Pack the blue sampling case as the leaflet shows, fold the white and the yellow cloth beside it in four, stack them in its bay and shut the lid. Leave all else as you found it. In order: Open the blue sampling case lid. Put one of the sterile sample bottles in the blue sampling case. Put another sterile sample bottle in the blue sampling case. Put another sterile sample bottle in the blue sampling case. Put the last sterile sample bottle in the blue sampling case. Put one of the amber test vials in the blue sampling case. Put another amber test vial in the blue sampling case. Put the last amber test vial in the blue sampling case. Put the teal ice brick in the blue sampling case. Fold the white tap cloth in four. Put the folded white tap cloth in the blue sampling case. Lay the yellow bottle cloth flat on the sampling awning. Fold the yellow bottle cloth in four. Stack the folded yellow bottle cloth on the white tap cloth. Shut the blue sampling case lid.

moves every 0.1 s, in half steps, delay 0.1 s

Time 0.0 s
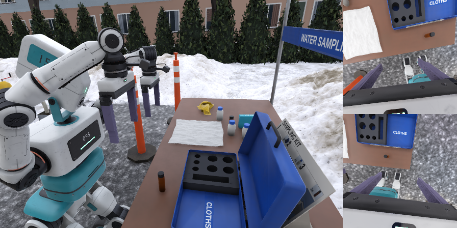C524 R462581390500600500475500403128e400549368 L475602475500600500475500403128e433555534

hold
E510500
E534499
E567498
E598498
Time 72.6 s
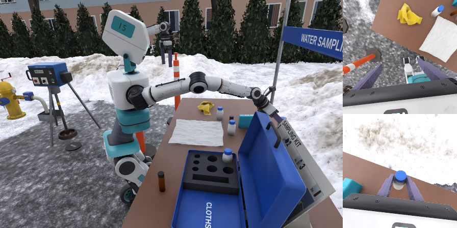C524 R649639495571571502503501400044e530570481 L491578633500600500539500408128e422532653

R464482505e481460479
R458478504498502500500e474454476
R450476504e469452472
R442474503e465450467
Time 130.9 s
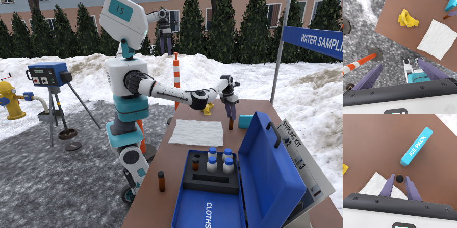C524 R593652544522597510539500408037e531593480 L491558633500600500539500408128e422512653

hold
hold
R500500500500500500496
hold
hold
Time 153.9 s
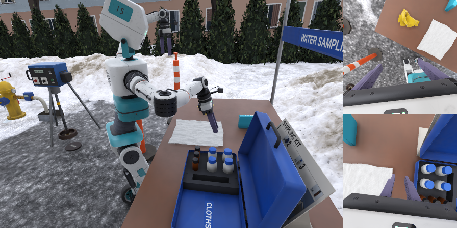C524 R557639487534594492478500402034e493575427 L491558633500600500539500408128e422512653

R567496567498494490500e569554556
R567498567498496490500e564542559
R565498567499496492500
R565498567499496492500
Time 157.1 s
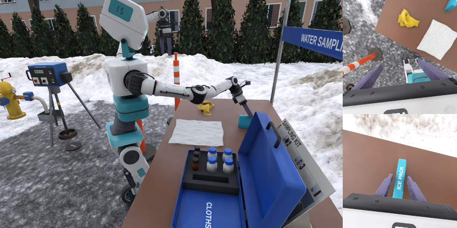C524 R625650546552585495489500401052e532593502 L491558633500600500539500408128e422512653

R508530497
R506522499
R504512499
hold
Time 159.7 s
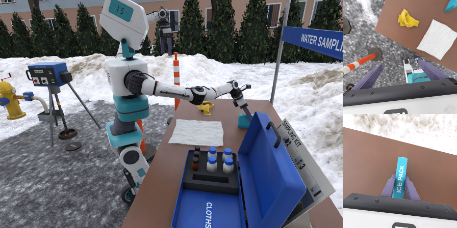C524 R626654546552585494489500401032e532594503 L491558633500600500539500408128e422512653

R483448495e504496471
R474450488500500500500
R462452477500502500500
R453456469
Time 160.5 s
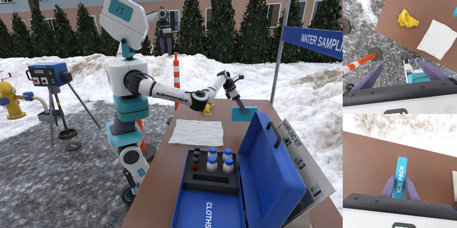C524 R609637534553584494488501401032e531593480 L491558633500600500539500408128e422512653

R441478442500502500500
R441480442
R443482442
R444486440500502502500e466496434
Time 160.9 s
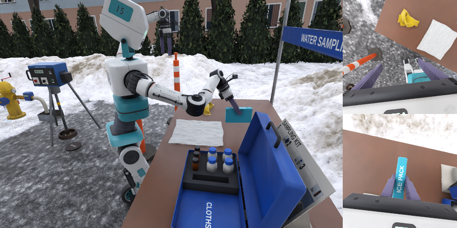C524 R596632522553584494487501401032e525592464 L491558633500600500539500408128e422512653

R444486438
R444486438
R446488437498502500500
R446488437498504500500
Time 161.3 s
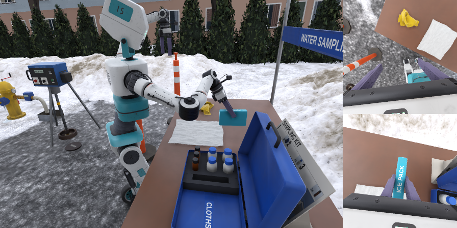C524 R584629508553585493486501401032e517590448 L491558633500600500539500408128e422512653

R446490436
R446490436500502500500
R446490436500504500500
R448490435
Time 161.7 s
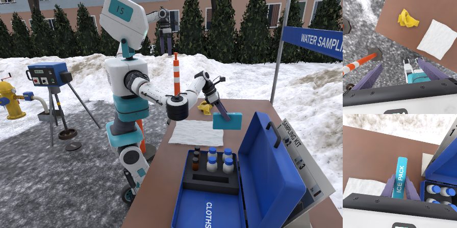C524 R572628494553584492484501401032e504582434 L491558633500600500539500408128e422512653

R450492435500504500500
R450492435
R449492433
R451492431498504502500
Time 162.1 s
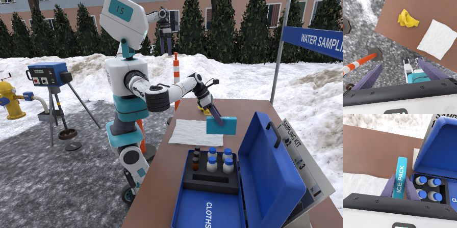C524 R561626479553584491482501402032e486568424 L491558633500600500539500408128e422512653

R455494430
R460496427500504500500e402450495
R462496425
R466496422
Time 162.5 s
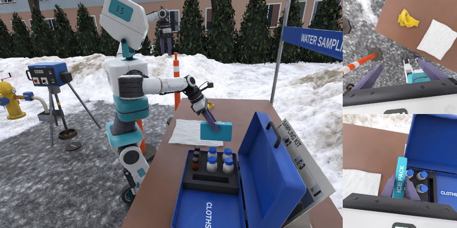C524 R551626464552585490480501402032e464554420 L491558633500600500539500408128e422512653

R470498422498502500500
R472498421
R472498421
R472500421
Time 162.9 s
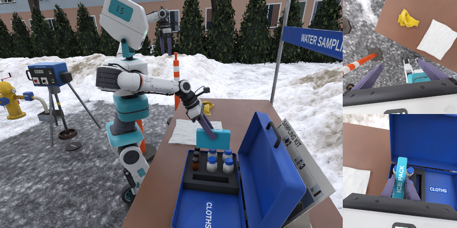C524 R544626446552585490479501402032e446547423 L491558633500600500539500408128e422512653

R472502421
R474502423e458500515
R477504427
R482512434
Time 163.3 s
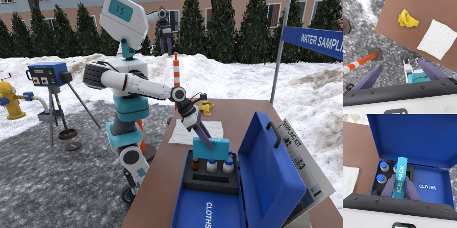C524 R539627429552585490479501402032e434545427 L491558633500600500539500408128e422512653

R488526451
R493540469
R498542486
R499538496
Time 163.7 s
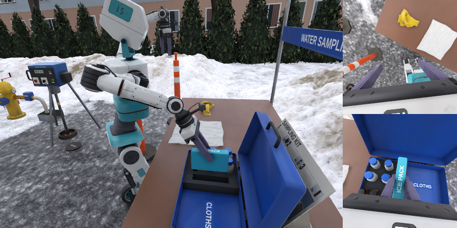C524 R537634419552585489479501402032e432547427 L491558632500600500539500408128e422512653

R500530502
R498522502
R498510502
hold
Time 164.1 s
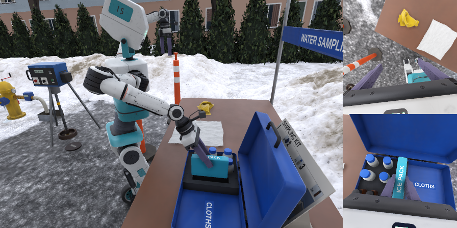C524 R537641419552585489479500402032e435548425 L491558632500600500539500408128e422512653

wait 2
R500498500
R502502500
R502506500500498500500
R502508498
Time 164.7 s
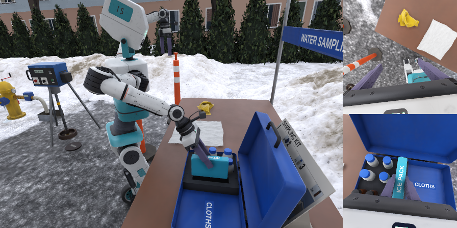C524 R537641419552585489479500402032e435549425 L491558633500600500539500408128e422512653

R500508500
R500508502
R500508502
R500508500e499510496
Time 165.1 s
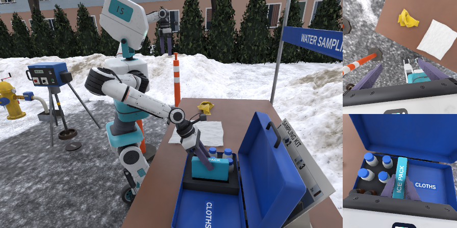C524 R537644419552585490480501402032e437549424 L491558632500600500539500408128e422512653

R498508500
R498508500
R498510500
R498516500
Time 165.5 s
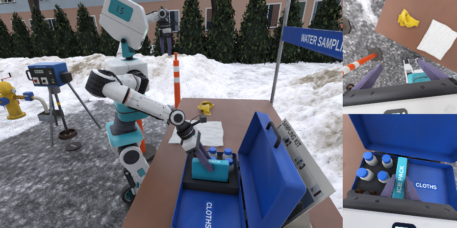C524 R537645419552585489480500402032e437551424 L491558633500600500539500408128e422512653

R500498500
R498498500
hold
hold
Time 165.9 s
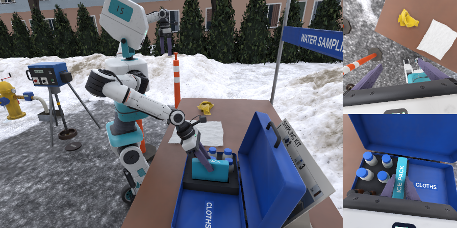C524 R537646419552585490480500402032e437551424 L491558632500600500539500408128e422512653

hold
R500498500
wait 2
R502498500
R502502500
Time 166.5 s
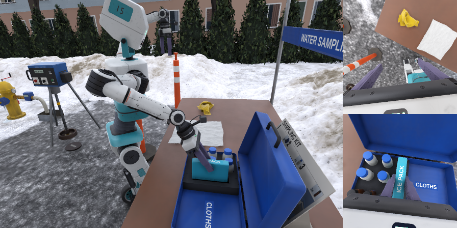C524 R537646419552585490480500402032e437550424 L491558633500600500539500408128e422512653

R500506500
R500512500
R498516500
R498496500
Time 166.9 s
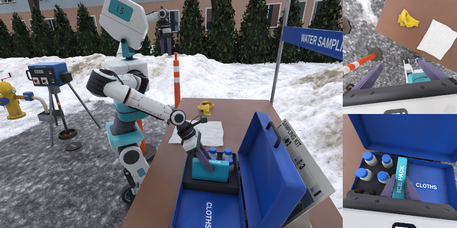C524 R538646419551585489479500402032e438551423 L491558633500600500539500408128e422512653

hold
hold
R500496500
hold
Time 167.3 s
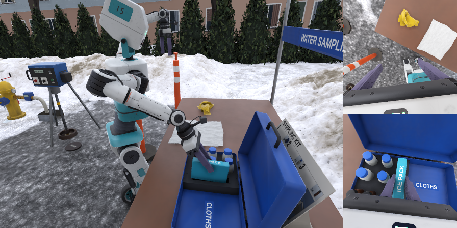C524 R537646419552585490480501402032e438550424 L491558633500600500539500408128e422512653

hold
R498496500500500500490
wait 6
R500498500
R504498499
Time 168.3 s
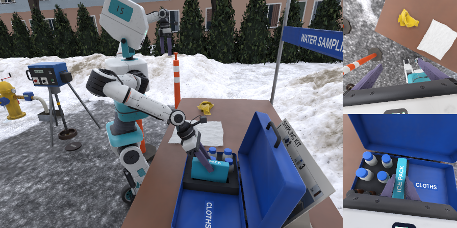C524 R537646419552585490480501402032e438550424 L491558632500600500539500408128e422512653

R506496499
R504496499
R502496500500500498500
R498498500499500494500
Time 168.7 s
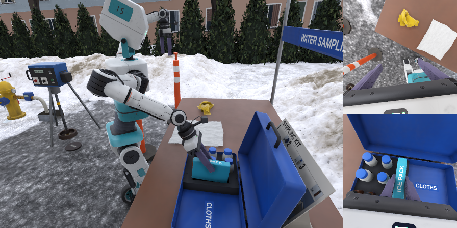C524 R538646419552585490480501402032e438550424 L491558632500600500539500408128e422512653

R496500503499500494500
R496502503499500494500
R498500502499500494500
R496502503499500494500
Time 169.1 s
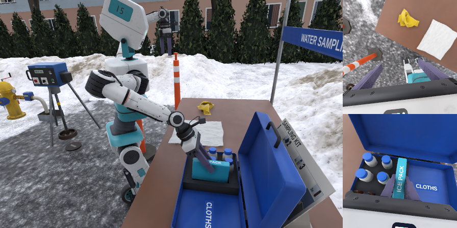C524 R538646419555583489480501402032e436552424 L491558633500600500539500408128e422512653

R496504501499500494500
R496508501499500494500
R496512501499500494500
R500498500500500500500
